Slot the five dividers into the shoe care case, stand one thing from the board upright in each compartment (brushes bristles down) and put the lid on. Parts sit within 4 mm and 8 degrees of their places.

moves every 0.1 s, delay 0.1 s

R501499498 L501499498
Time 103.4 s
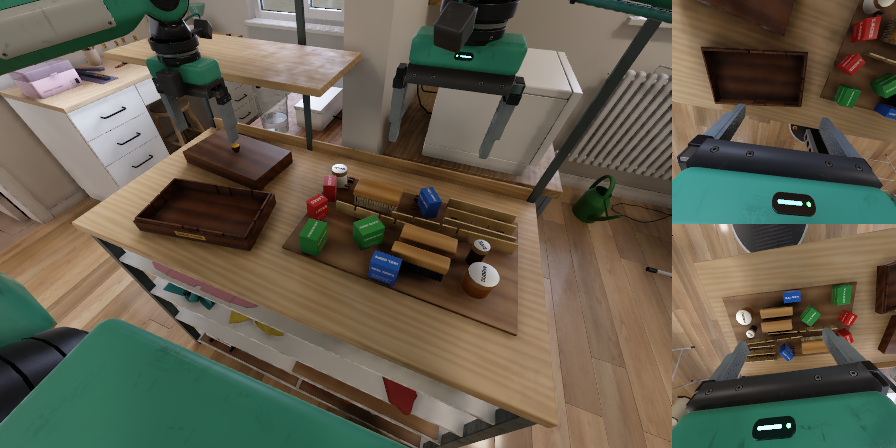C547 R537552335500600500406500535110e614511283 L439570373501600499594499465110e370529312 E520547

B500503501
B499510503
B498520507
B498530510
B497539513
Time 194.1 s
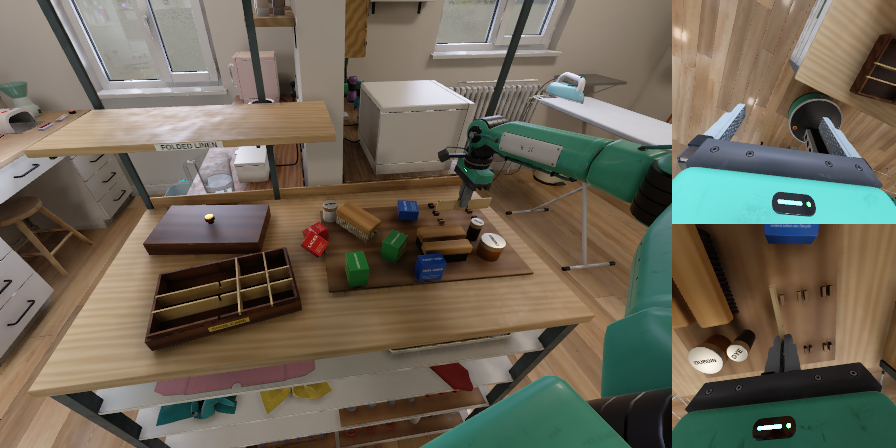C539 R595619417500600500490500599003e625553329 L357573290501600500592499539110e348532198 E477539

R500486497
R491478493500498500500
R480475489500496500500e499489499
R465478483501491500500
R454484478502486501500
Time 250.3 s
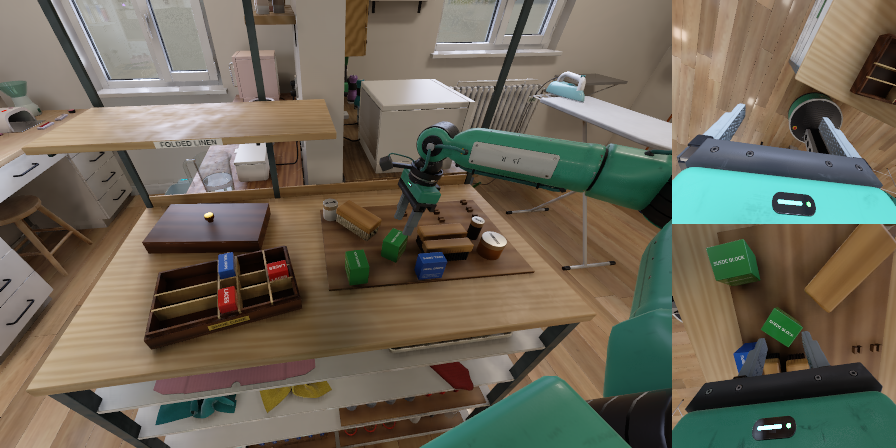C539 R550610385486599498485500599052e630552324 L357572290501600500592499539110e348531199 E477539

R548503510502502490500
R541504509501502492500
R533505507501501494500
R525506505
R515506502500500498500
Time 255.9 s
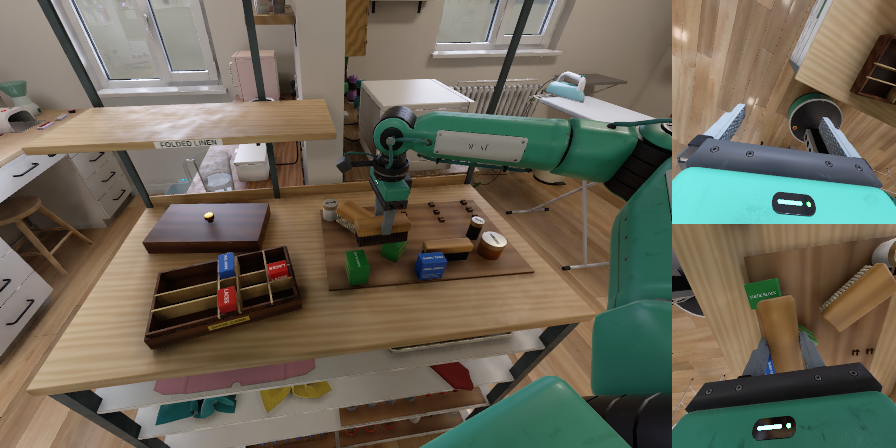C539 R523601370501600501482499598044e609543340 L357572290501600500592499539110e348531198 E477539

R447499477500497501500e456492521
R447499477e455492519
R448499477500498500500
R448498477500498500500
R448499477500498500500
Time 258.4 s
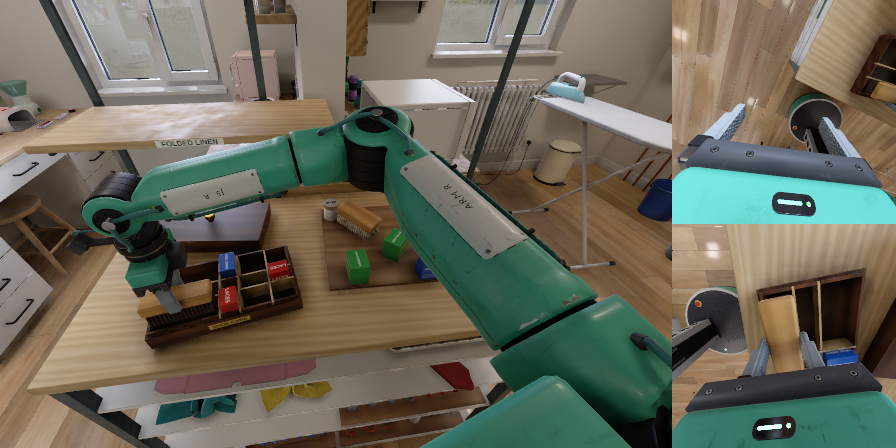C539 R427612330500600501469499595044e518543345 L357572290501600500592499539110e349531199 E477539

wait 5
R502498499
hold
R502499500
R502499500
R501500499
R500502499
R500504499
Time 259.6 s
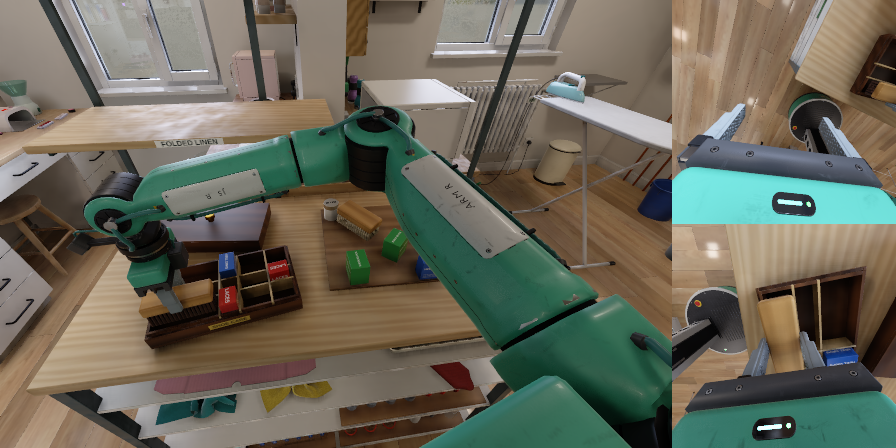C539 R427612330500600501470499595044e518544345 L357572290501600500592499539110e349531199 E477539

R501504499
R502504499501499501500
R502505499
R502505499500500500500
R501504499
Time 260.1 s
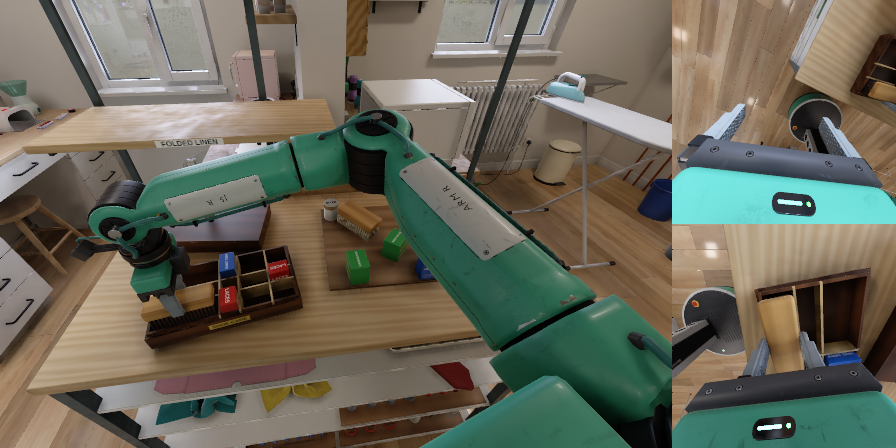C539 R427615329500600501469499595044e518545345 L357572290501600500592499539110e349531199 E477539

R501504500
R501504500
R502505500
R502504499
R501504499
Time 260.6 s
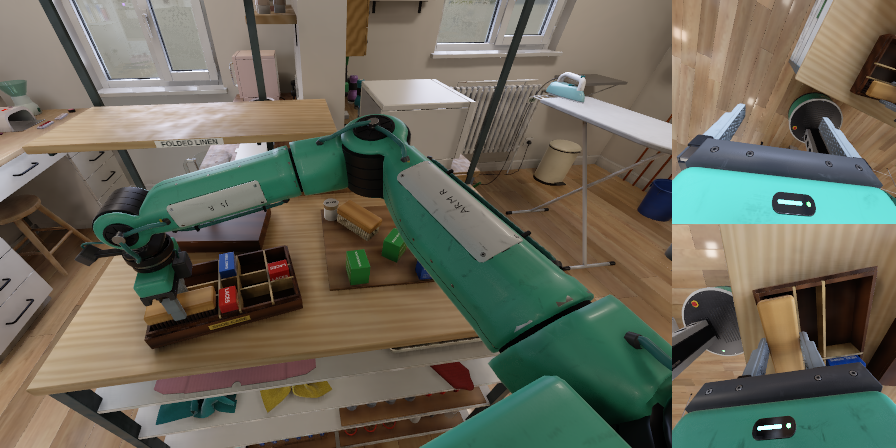C539 R427618329500600501469499595044e518547345 L357572290501600500592499539110e349531199 E477539

R501504499
R501504499
R502504500
R502504500
R501505499
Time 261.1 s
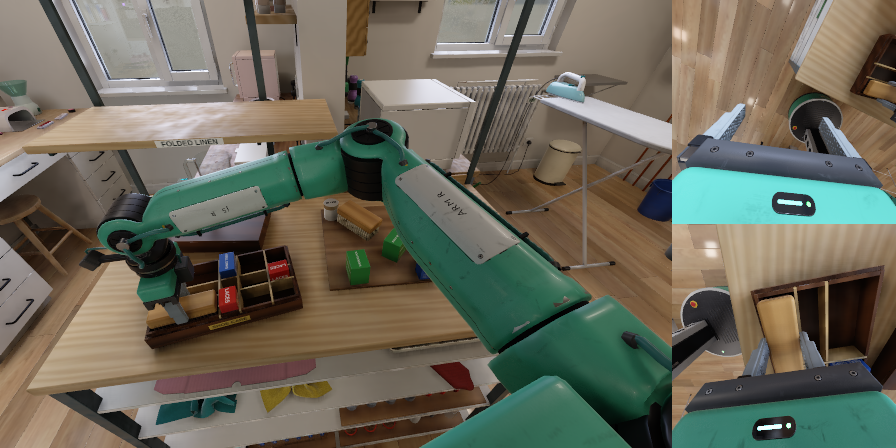C539 R427621330500600501469499595044e518548345 L357572290501600500592499539110e349531199 E477539

R501504499
R501503499
hold
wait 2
R501499500500500500500
hold
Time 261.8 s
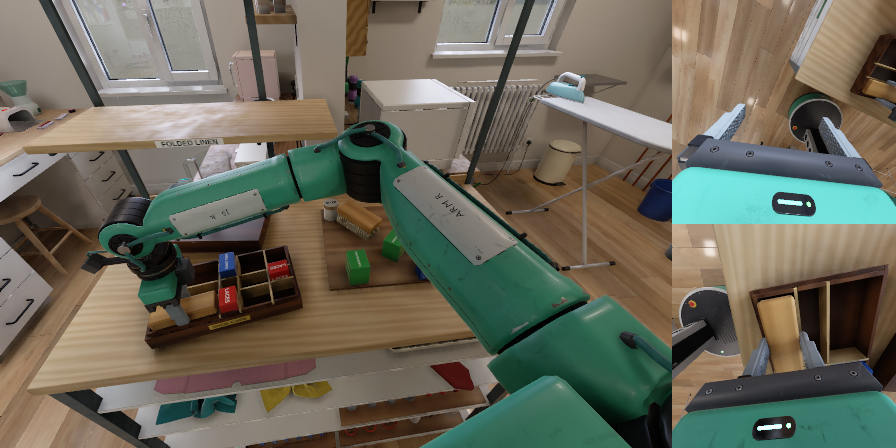C539 R427622330501600502469499595044e517549345 L357572290501600500592499539110e349531199 E477539

hold
R502499499
R502499499500500500510
R502499499500500500506
hold
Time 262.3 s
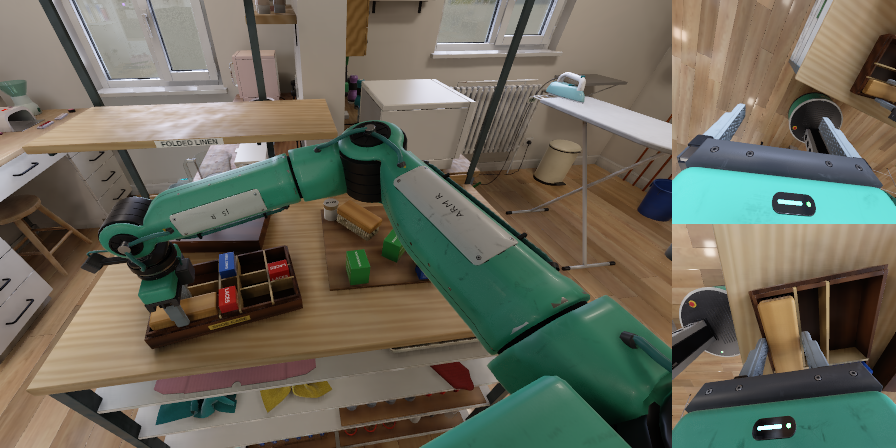C539 R427622330500600501469499595050e517549345 L357572290501600500592499539110e349531199 E477539

R502495499
R503488498
R507480502500501500500
R512475508500502500500
R523477518500506501500
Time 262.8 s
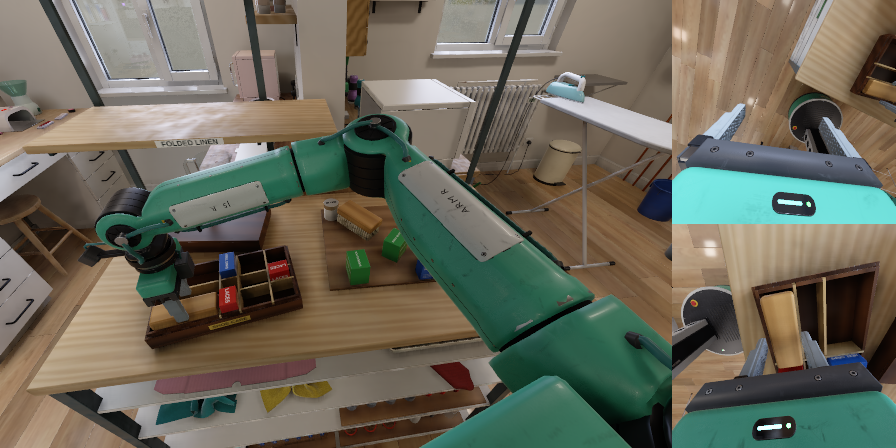C539 R429615331501600502470499596050e520545346 L357572290501600500592499539110e349531199 E477539

R535483526500510501506
R543490533500513502500
R545495534500514502505
R546499534500515502500
R545500534501515503506
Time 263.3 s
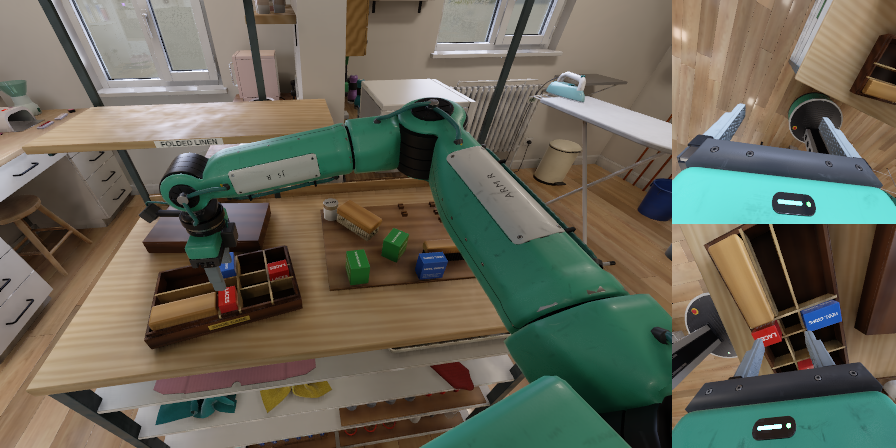C539 R449610347497600502492498600060e543542352 L357572290501600500592499539110e349531198 E477539

R545500533501515503500e548500505
R546500532502514503505e548499502
R546501533502514504500e547502500
R547502533502514504503e549503497
R547502532502515505500
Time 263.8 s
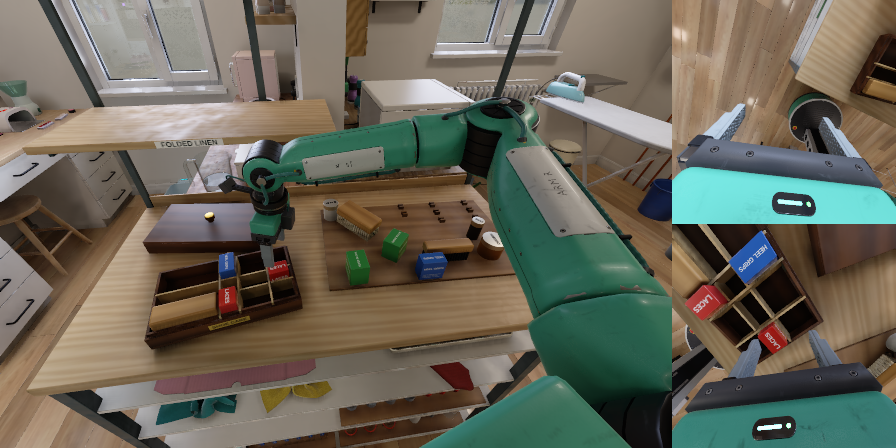C539 R472611365491599506519495598074e570542353 L357572290501600500592499539110e349531198 E477539

R547502532503515505500
R546502532503514505500
R546502532502514505500
R546502533502514504500
R546501534501514504500e534505488
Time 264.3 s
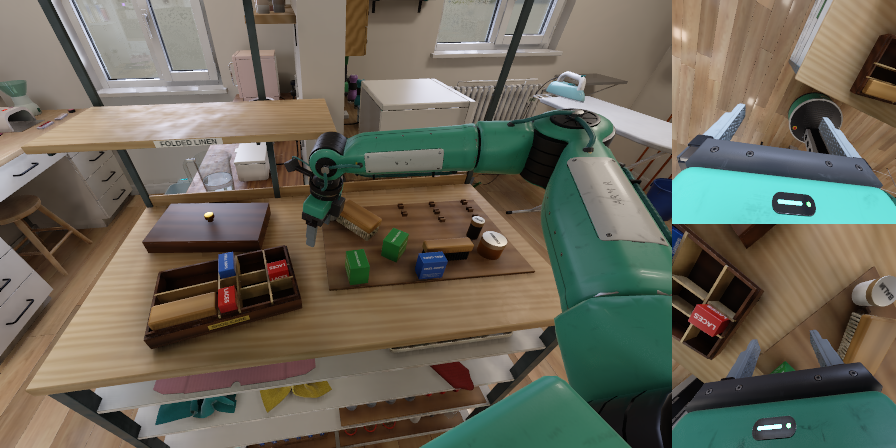C539 R496613382485598514544494590074e593546348 L357572290501600500592499539110e348531198 E477539

R543500535499514503500
R539498536498514501500
R533498534496512498500
R527497531495510497500
R520498526495507496500
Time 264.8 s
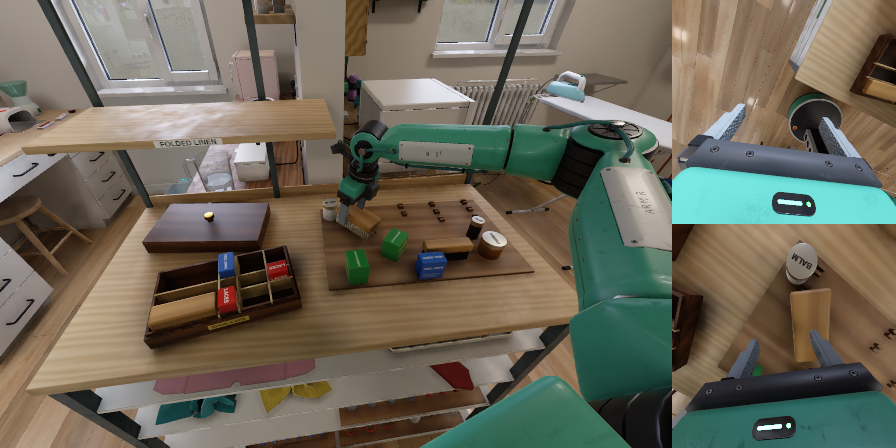C539 R515612400488599511563499578074e601548345 L357572290501600500592499539110e348531198 E477539

R515498521496504496500
R510500514497502497500
R505503507498501498500
hold
hold
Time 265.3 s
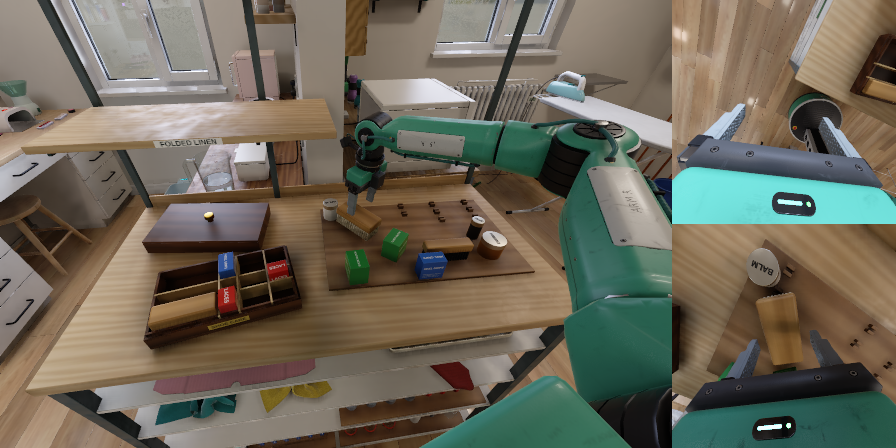C539 R519613407493600506566500575074e598548346 L357572290501600500592499539110e348531198 E477539

hold
hold
hold
R500500499
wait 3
R500504499
R500509499
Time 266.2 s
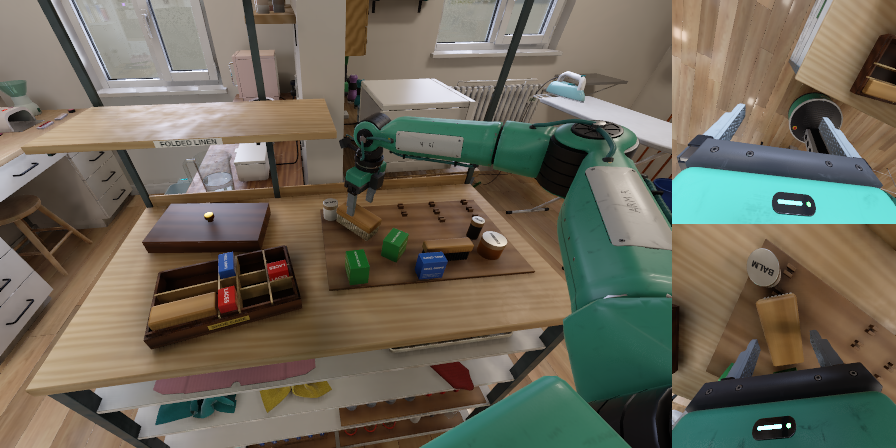C539 R519614407493600507566500575074e597549346 L357572290501600500592499539110e348531198 E477539

R500514498
R499516498
R499513498e496503502
R500509499
R501503500
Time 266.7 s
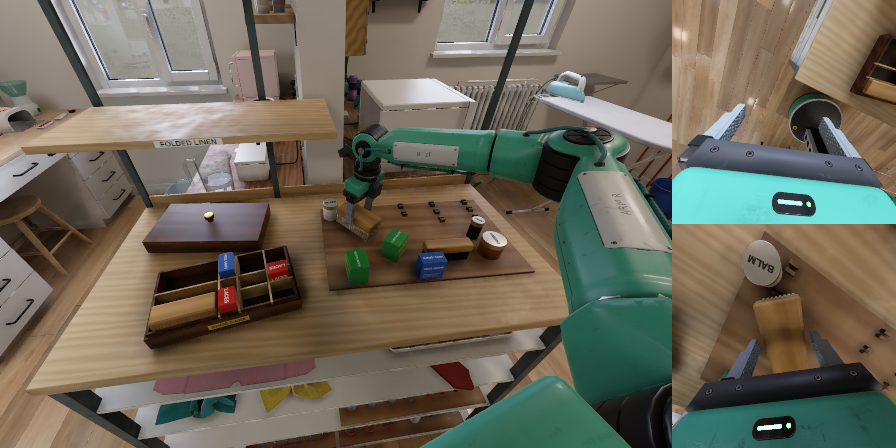C539 R519621406493600507566500575074e597551347 L357572290501600500592499539110e348531198 E477539

hold
R501499499
R501499499500500500475
hold
hold
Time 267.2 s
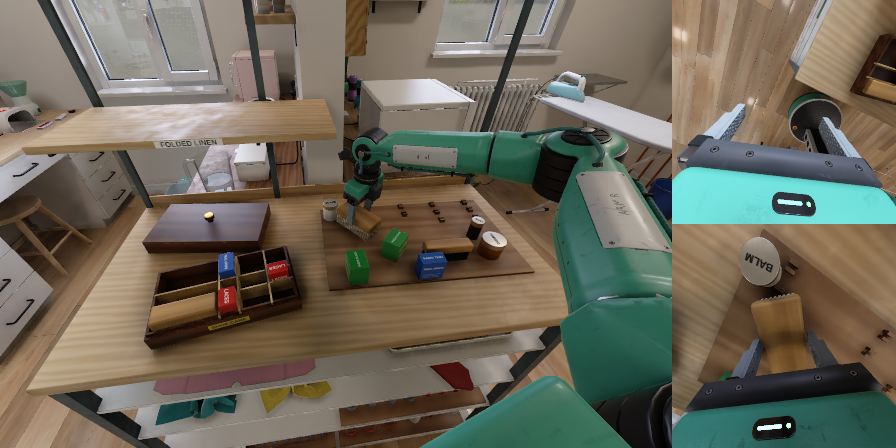C539 R519622407493600506566500575058e597551347 L357572290501600500592499539110e348531198 E477539

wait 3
R502492498
R504485496499500499500
R507474490495500497500
R511468483491500495500
R515464473489500494500
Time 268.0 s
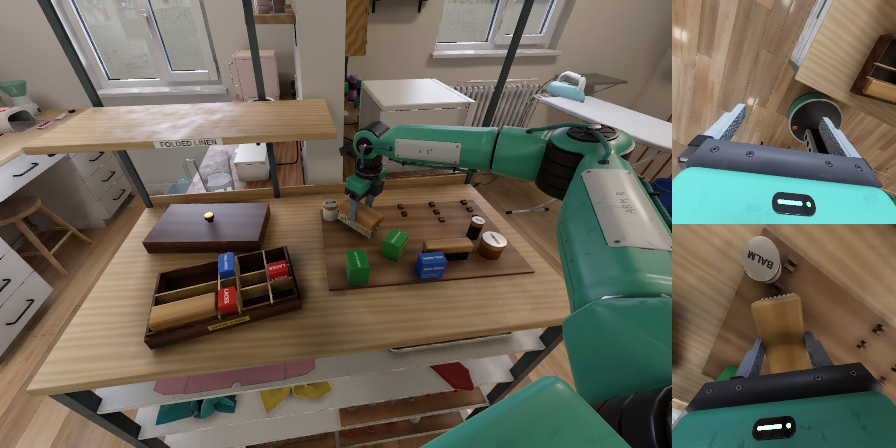C539 R521615404496600502566501575058e598548346 L357572290501600500592499539110e348531198 E477539

R515467463488499493500
R507479452489495495500e507490495
R495493446491491498500e504494497
R482502447494488499500
R472502453497487500500
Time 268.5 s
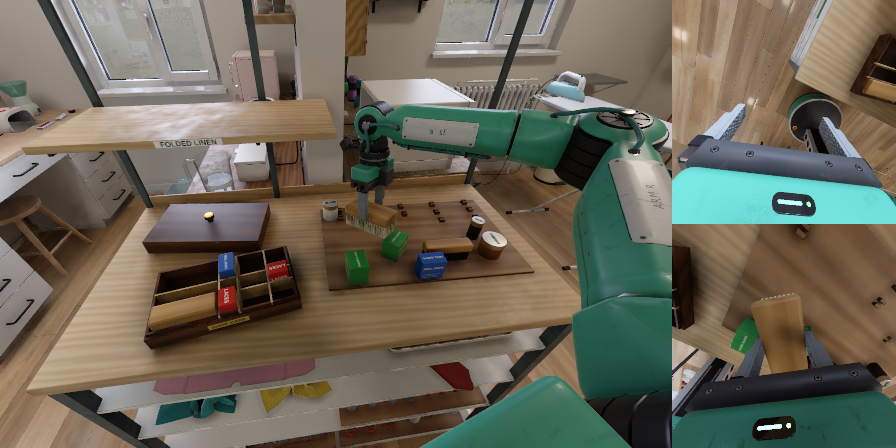C539 R523604383504599485560509579058e601543344 L357572290501600500592499539110e348531198 E477539

R462501462500486500500
R455498471502485501500
R449496480503485501500
R447495487503486502500e453492513
R445494491503487502500
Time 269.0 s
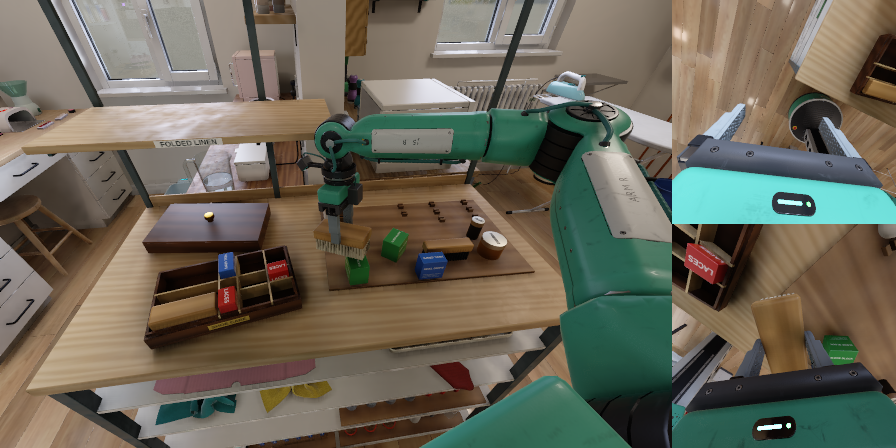C539 R500604367507599489538508592058e584541350 L357572290501600500592499539110e348531198 E477539

R445493494503487503500
R445494494503486503500
R445494495503486503500
R445495495503487503500
R445494495503487503500e448499499
